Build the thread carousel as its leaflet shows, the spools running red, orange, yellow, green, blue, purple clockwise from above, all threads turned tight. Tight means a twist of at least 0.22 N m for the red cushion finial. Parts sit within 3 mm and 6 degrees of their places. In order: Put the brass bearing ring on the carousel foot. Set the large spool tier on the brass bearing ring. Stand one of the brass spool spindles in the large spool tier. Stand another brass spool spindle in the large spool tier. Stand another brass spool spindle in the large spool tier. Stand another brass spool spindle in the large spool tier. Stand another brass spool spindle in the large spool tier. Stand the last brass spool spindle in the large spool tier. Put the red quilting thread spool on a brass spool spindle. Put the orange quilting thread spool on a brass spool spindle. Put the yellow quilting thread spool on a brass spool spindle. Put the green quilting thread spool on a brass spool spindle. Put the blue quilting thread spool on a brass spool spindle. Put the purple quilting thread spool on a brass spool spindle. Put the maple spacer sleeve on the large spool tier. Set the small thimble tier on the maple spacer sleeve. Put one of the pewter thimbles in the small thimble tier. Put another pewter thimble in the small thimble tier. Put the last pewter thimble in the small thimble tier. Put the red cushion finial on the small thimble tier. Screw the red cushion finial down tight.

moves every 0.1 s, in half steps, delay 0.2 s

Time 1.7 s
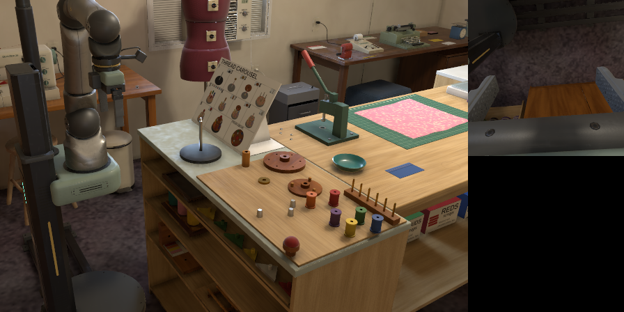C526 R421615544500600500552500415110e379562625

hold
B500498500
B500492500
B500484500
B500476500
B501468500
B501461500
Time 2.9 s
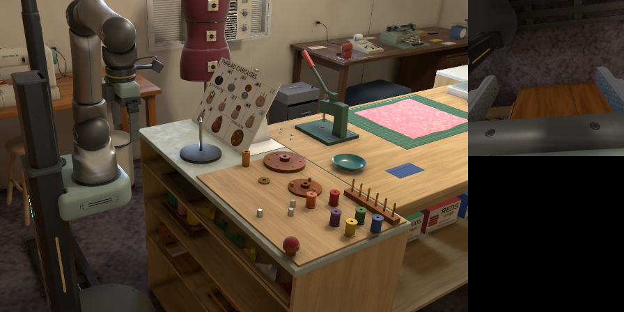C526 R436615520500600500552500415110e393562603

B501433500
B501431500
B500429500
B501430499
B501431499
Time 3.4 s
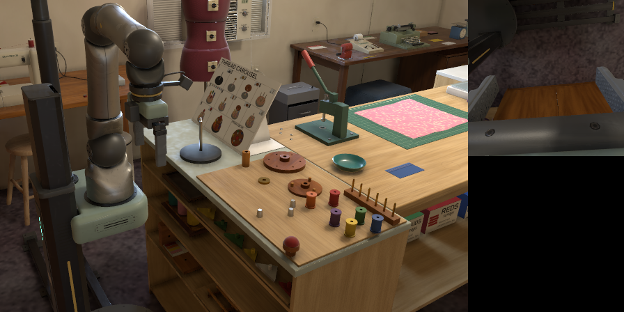C526 R456615489500600500552500415110e412562572

B500433500
B501435500
B501438500
B501443500
B501449500
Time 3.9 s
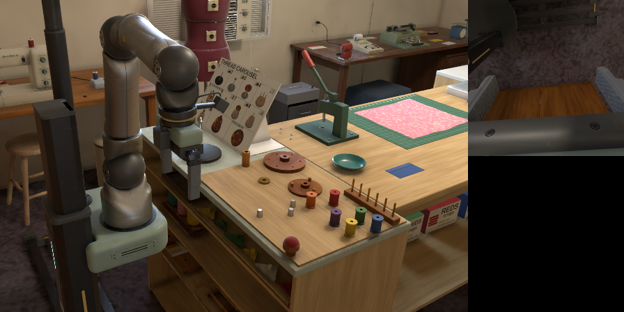C526 R475615457500600500552500415110e432562540

B500454499
B500460499
B501467500
B501475500
B500483500
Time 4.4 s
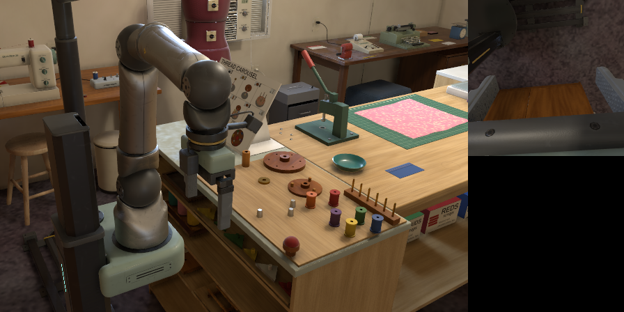C526 R490615433500600500552500414110e448562514

B500491500
hold
hold
hold
hold
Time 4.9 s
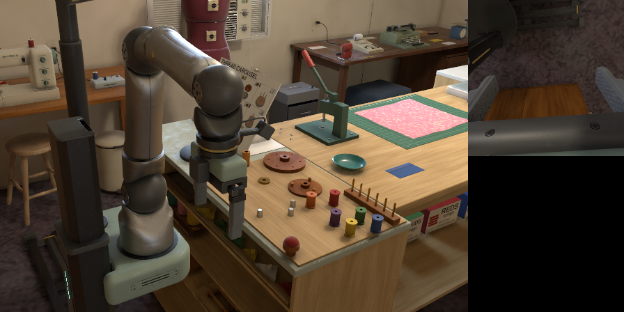C526 R492615430500600500552500414110e451562510

hold
R500492500e500492500
R500476500e500476500
R500462500e500462500
R500452500e500458500
R500448500e500458500
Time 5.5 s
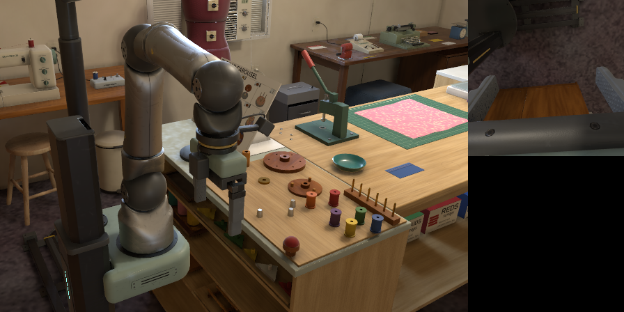C526 R492613430500600500552500414110e451560510

R500454500e500458500
R500458500e500458500
R500460500e500460500
R500468500e500460500
R500484500e500470500
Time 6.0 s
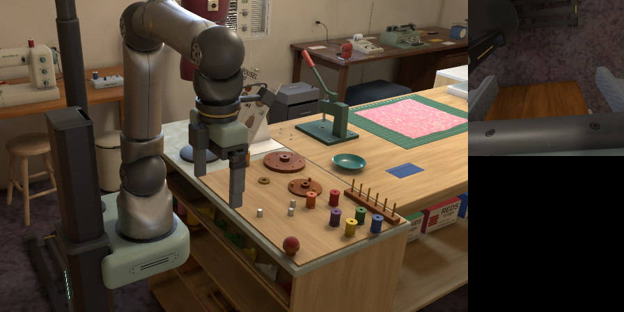C526 R492600430500600500552500414110e451548510

hold
hold
hold
hold
hold
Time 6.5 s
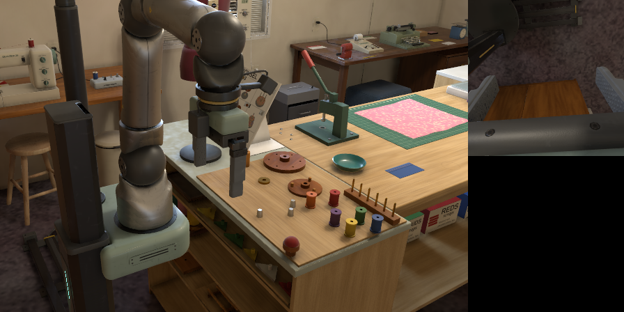C526 R492596430500600500552500414110e451542510

E513504
E539512
E573522
E604531
E626538
E635541
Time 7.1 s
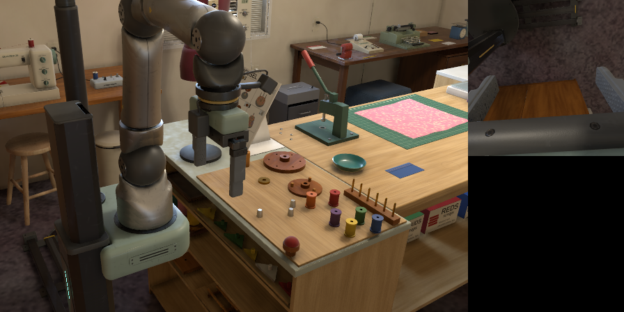C526 R492595430500600500552500414110e451542510

E629539
E609533
E577523
hold
hold
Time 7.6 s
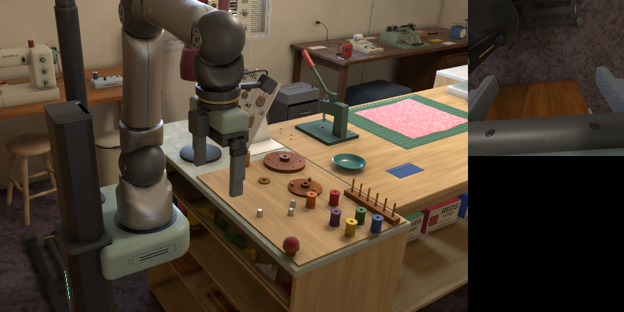C526 R492595430500600500552500414110e451542510

hold
hold
hold
hold
hold
R503486507
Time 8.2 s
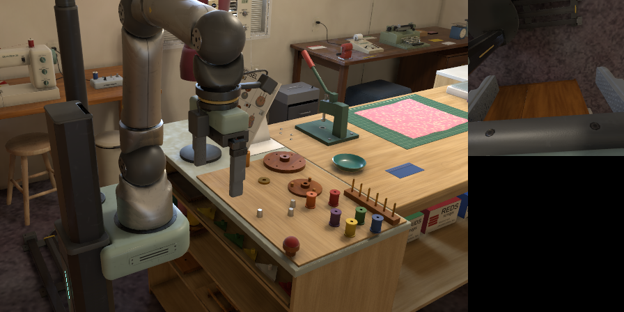C526 R492595430500600500552500414110e451542510

R507476514499500502500
R518488538498500503500
R530508563497500505460
R536526582496500507460
R539538589496500507461
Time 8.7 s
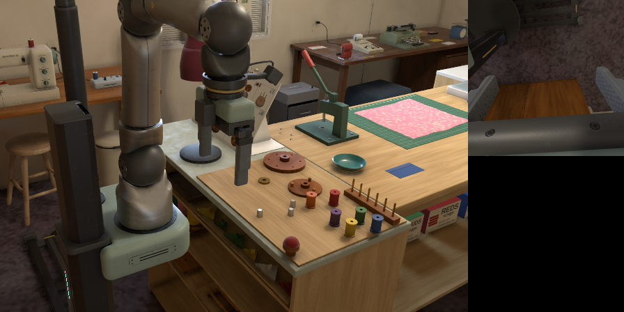C526 R496594438498600498552500414093e449541515

R541544590497500508500
R541546590497500508500
R541546590496500507500
R541546590497500505500
R539546589498500506500
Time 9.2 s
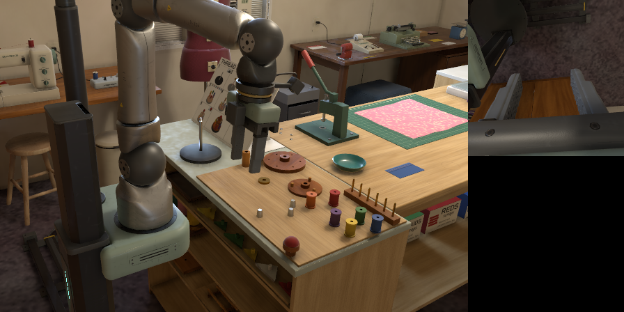C526 R506604460491599495552500414054e444541523

R539546589497500508500
R539546589496498507500
R536546590497498505500
R534548593498500506500
R531548593497500508500
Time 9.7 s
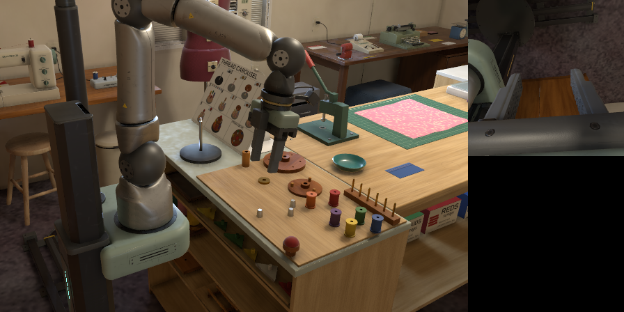C526 R517618487485598490552500415054e444541526

R527548593496500507500
R523546595497500505500
R522546597498500506500
R519548597497500508500
R516548595496500507500
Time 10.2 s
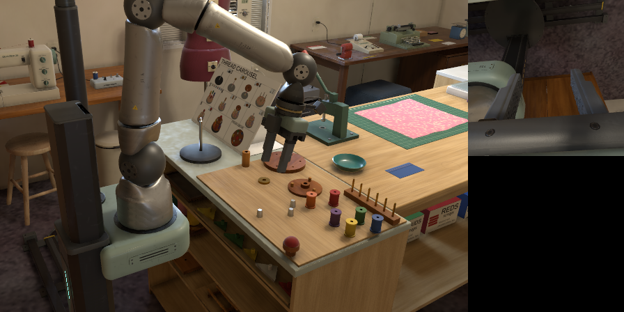C526 R524630511479597487552500415054e451541524

R512546597497500505500
R509546598498500506500e567516490
R507548597497500508500
R506546595497500508500
R501546599497500505500
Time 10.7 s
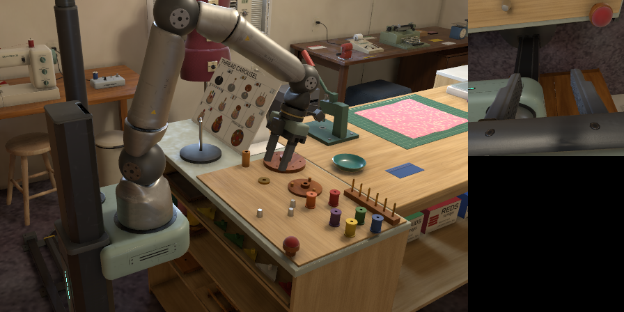C526 R527643538472594483552500415054e467544522

R498546600497500505500
R498548600497500508500
R499546598497500508500
R499546598498500506500
R497546597497500505500
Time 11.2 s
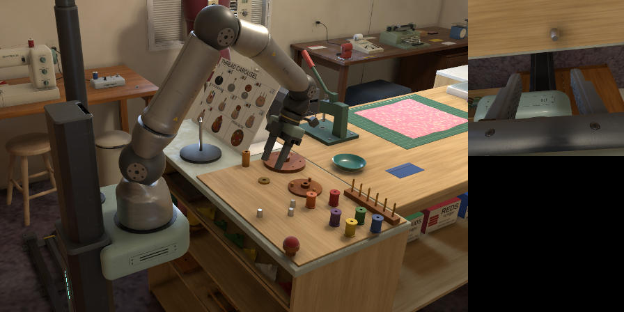C526 R528656565466591479552500415054e488552526

R497548597496500507500
R498550595497500508500e560562557
R498550588498500506500e552564555
R499546569498500503500
R499542552498500503500
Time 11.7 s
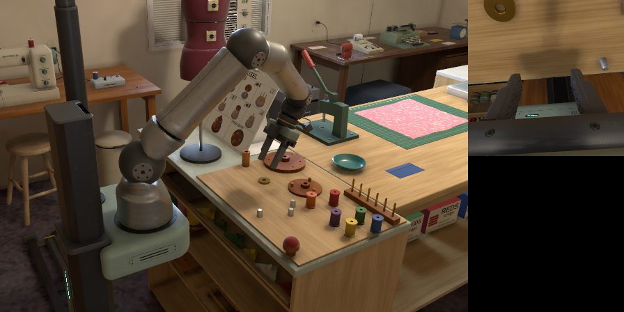C526 R527670592460588475552500415054e506567541

R499534531
R500526514
R498516506500500500500
R501510503
hold
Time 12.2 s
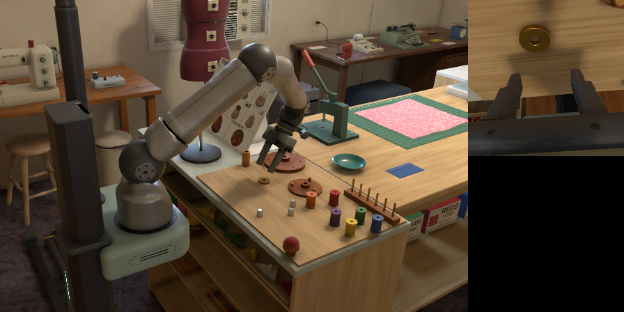C526 R526679602458587474552500415054e513578551

hold
hold
R497514508
R494530516
R495540514
R498542503
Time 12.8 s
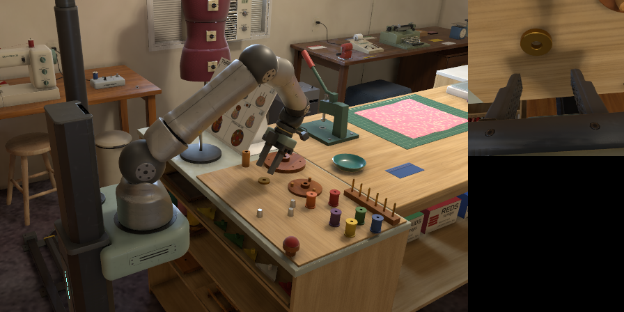C526 R526681603458587474552500415054e514580553

R500536500
R500526500
R500514500
R500506500
hold
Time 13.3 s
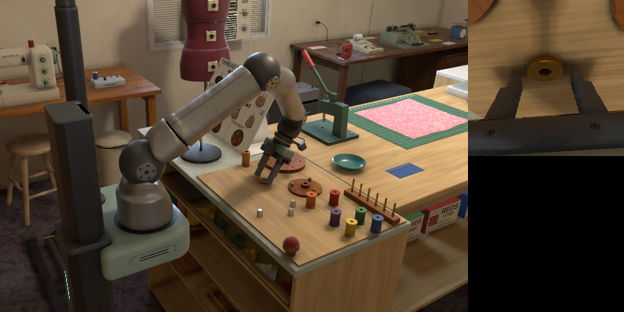C526 R526691604457587474552500415054e517585556

R500502500500500500460
R500500500502500501460
R500500500500500500460
R500500500500500500490
R500500500500500500490
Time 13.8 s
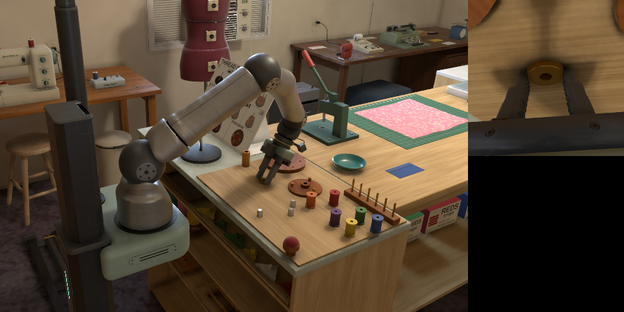C526 R526692604457587474552500415036e517586556

R500500500500500500490
hold
hold
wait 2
R497478501
R494454506
